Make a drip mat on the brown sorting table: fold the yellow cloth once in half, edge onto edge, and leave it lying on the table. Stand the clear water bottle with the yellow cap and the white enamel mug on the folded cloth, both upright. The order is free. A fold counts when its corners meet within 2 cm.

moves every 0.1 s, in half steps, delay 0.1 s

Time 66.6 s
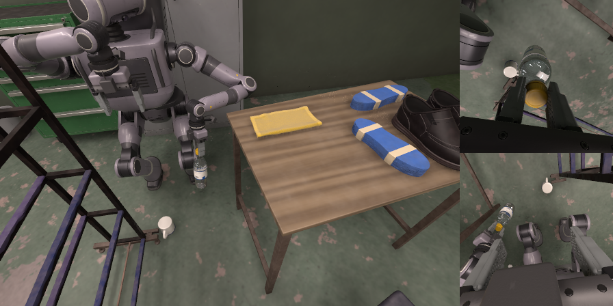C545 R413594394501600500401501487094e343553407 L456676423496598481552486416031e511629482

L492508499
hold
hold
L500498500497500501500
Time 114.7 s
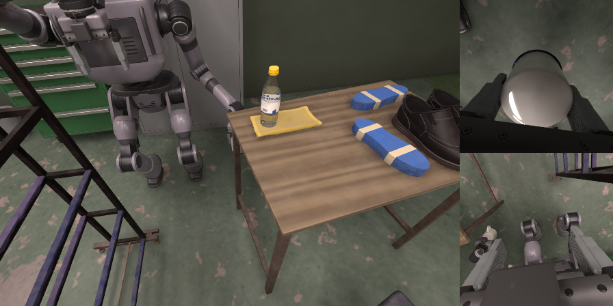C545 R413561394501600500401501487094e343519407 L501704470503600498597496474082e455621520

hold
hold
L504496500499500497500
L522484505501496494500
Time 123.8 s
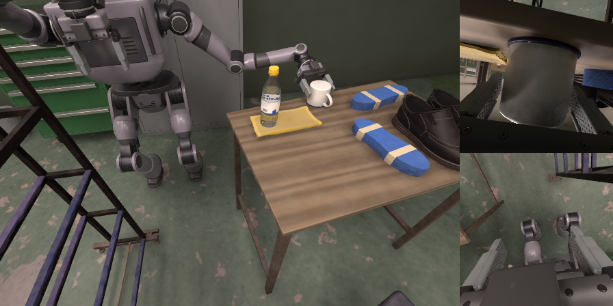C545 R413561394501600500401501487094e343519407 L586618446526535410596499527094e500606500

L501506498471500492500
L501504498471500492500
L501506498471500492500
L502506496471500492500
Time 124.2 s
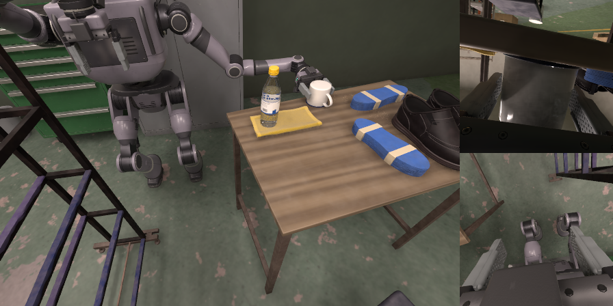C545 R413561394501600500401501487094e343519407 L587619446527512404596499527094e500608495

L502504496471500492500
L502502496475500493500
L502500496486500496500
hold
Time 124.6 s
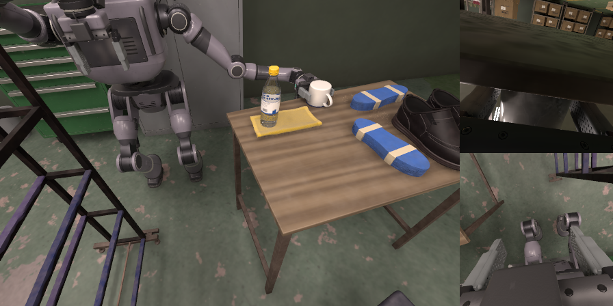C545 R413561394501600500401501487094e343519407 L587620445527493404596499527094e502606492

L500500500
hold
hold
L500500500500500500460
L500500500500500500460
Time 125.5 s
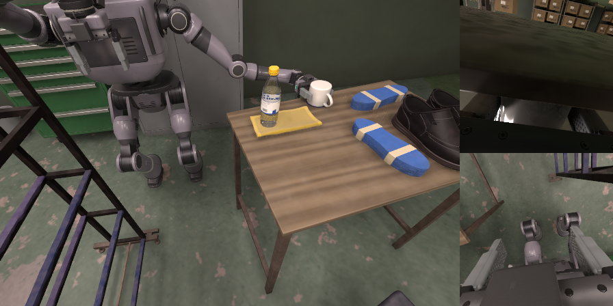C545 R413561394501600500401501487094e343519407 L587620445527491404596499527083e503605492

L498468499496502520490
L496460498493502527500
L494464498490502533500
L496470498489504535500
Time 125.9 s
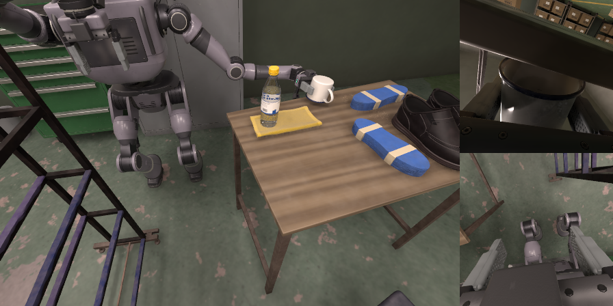C545 R413561394501600500401501487094e343519407 L586614444527492404595517526083e500608492

L494476498490504533500
L495480496492502534500
L495484496491502535500
L495484496490502533500
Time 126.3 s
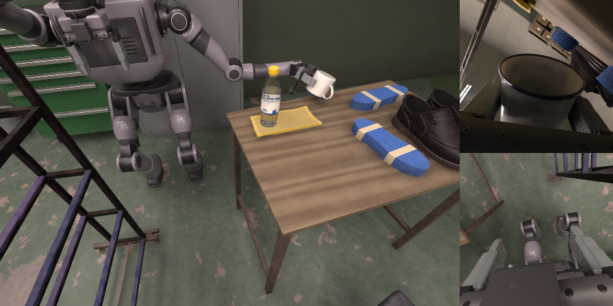C545 R413561394501600500401501487094e343519407 L585609444528493404588543522083e498610492

L493486495490502533500
L493488495492502534500
L493490495492502534500e493504510
L494490493492502534500
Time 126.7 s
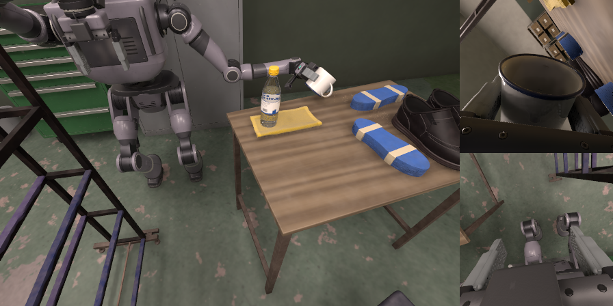C545 R413561394501600500401501487094e343519407 L584606443528493404573566517083e497611492

L494490493490502533500
L493490495490502533500
L492492494491502535500
L492492492491502535500
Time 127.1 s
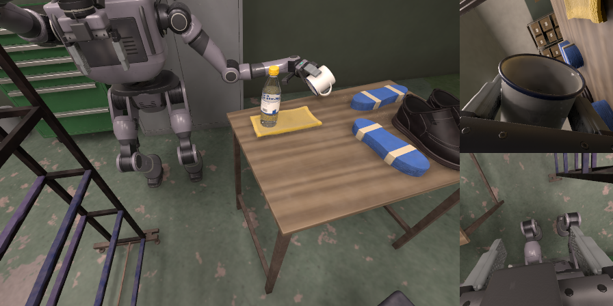C545 R413561394501600500401501487094e343519407 L583604441529495404551586510083e495612494

L492492492491502535500
L492494492491502535500
L492496492492502534500
L491496490490500533500
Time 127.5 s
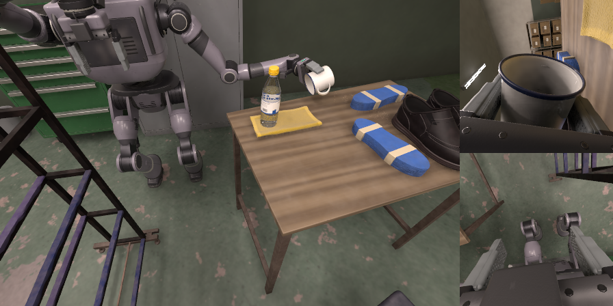C545 R413561394501600500401501487094e343519407 L581603439529496404526597504083e493613494

L491494492490500533500
L492494492492500534500
L491496490492500534500
L490496489491502535500
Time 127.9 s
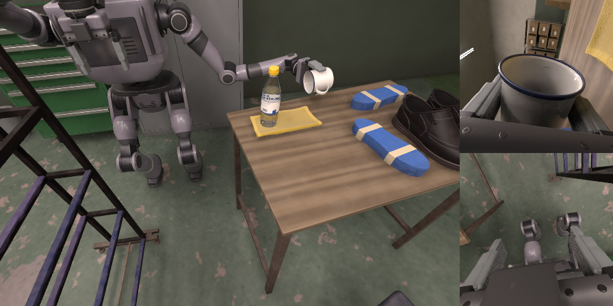C545 R413561394501600500401501487094e343519407 L579602437530498405500600497083e491615494

L491496490491502535500
L491498490490500533500
L490500489490498533500
L490498489492500534500
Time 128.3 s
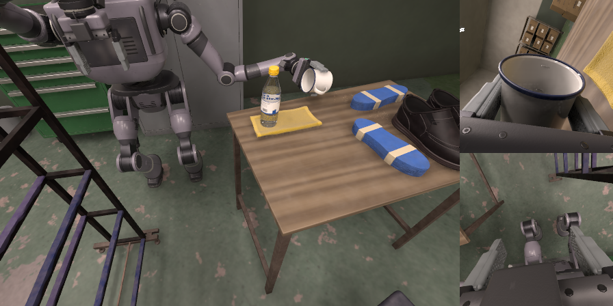C545 R413561394501600500401501487094e343519407 L577602435530499405474596490083e490616494

L490498489492500534500
L490498487491500535500
L490500487491500535500
L488502486490498533500
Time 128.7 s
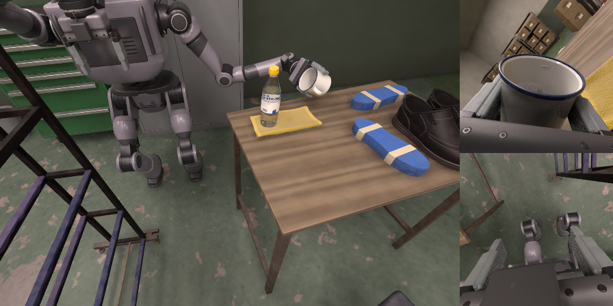C545 R413561394501600500401501487094e343519407 L575601432530501405452586485083e489617494

L487502486490498533500
L489500484492500534500
L489500484492500534500
L487502484492498534500
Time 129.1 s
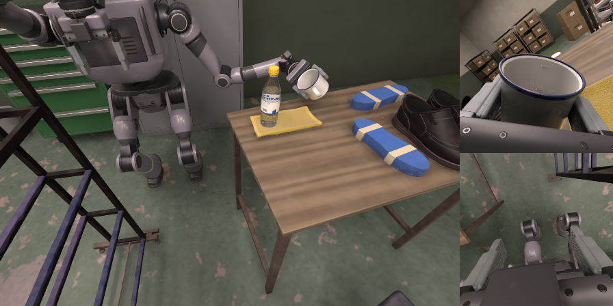C545 R413561394501600500401501487094e343519407 L573602429531502405432570479083e487618494

L486504483489498535500
L486504483489498535500
L486506481491498535500
L486508481492498534500
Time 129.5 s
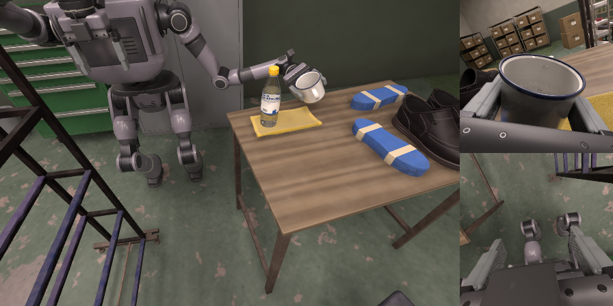C545 R413561394501600500401501487094e343519407 L569603424532504405414544473083e484620493

L485508480490498533500
L484510478492496534500
L483514475492496534500
L483522475492496534500
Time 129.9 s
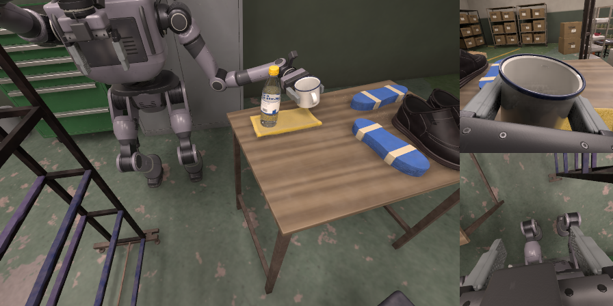C545 R413561394501600500401501487094e343519407 L566605419533506406407519469083e481621491

L481534472493496532500
L485536478495498522500
L492536488497500512500
L497522497498500506500
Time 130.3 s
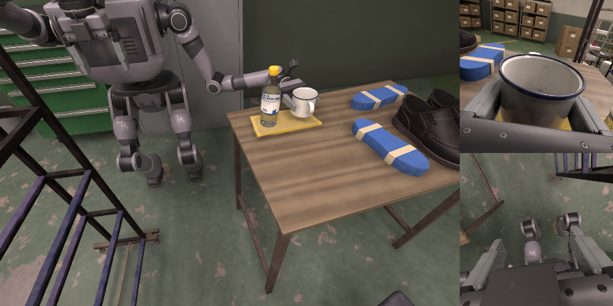C545 R413561394501600500401501487094e343519407 L563613415533508406406501467083e477623488

L498508499
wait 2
L499500502
L498504504
L498508506
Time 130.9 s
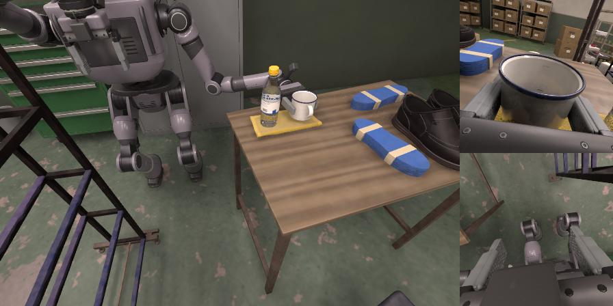C545 R413561394501600500401501487094e343519407 L562614415533508406406500467083e476623488

L498510506
L498508504
L501508503
L501508503
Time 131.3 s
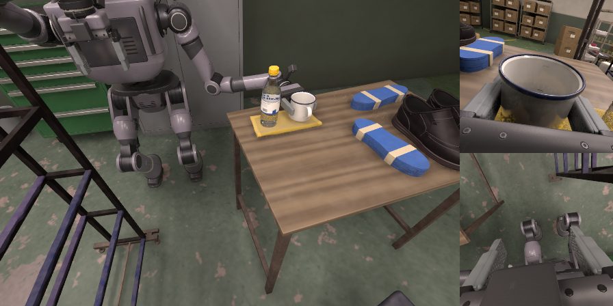C545 R413561394501600500401501487094e343519407 L562617416533508406406500467083e475624488

L500506500
L498506499
L498506499
L500500500
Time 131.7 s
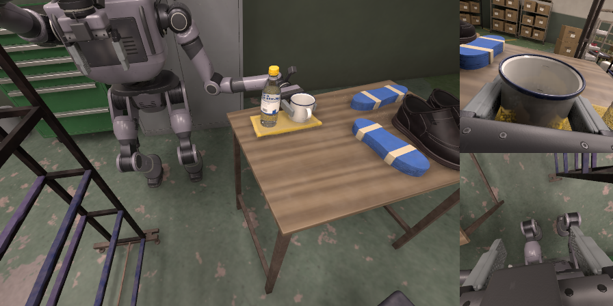C545 R413561394501600500401501487094e343519407 L562618416533508406406501467083e475624488

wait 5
L500500500500500500511
hold
hold
hold
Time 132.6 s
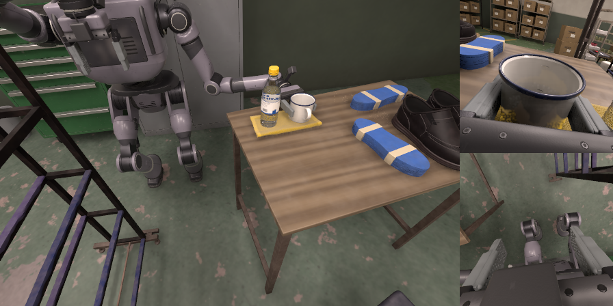C545 R413561394501600500401501487094e343519407 L562618416533508406406500467083e475624488

hold
hold
hold
L494496513
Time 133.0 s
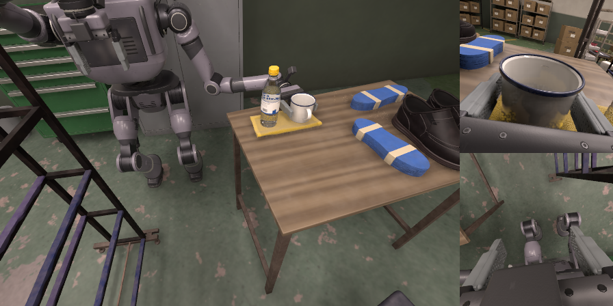C545 R413561394501600500401501487094e343519407 L562618416533508406406500467094e475624488

L488492534
L481488553
L475482568
L475470568
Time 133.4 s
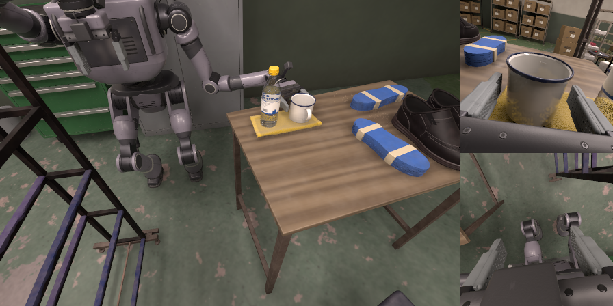C545 R413561394501600500401501487094e343519407 L559616425534508406406500466094e472624492

L478456560
L482444551
L484440543
L488444534
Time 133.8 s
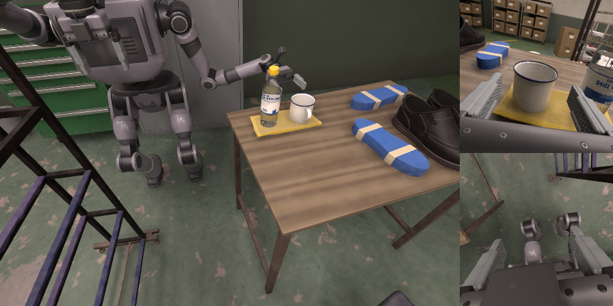C545 R413561394501600500401501487094e343519407 L554604439534508406406500466094e468624504

L491452526
L493468517
hold
hold
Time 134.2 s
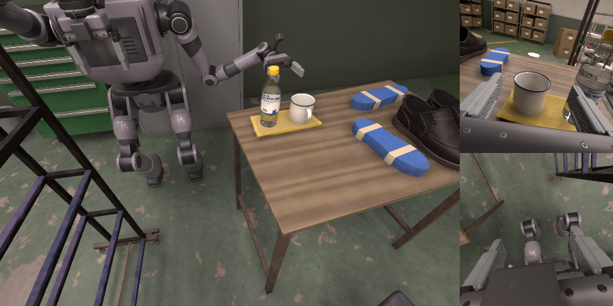C545 R413561394501600500401501487094e343519407 L552597443534509406406500466094e469623507

L502500501
hold
hold
L502500501
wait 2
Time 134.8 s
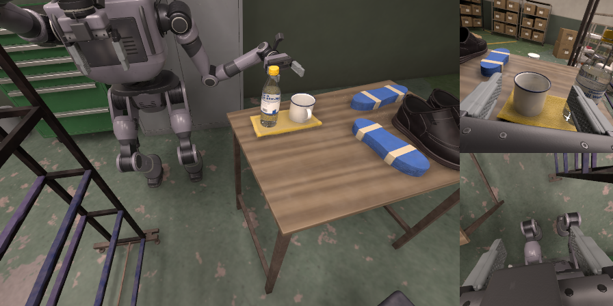C545 R413561394501600500401501487094e343519407 L552597443534508406406500466094e470623507

hold
hold
hold
hold
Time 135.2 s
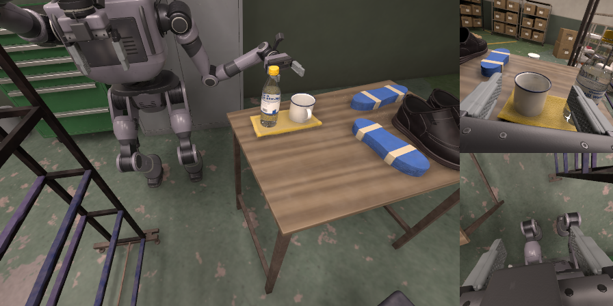C545 R413561394501600500401501487094e343519407 L553597443534508406406500466094e470623507

hold
hold
hold
hold
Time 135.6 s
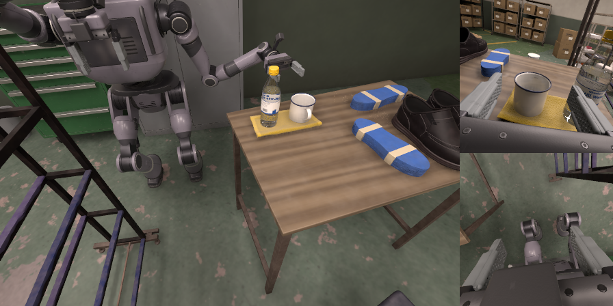C545 R413561394501600500401501487094e343519407 L553597443534508406406500466094e470623507

done
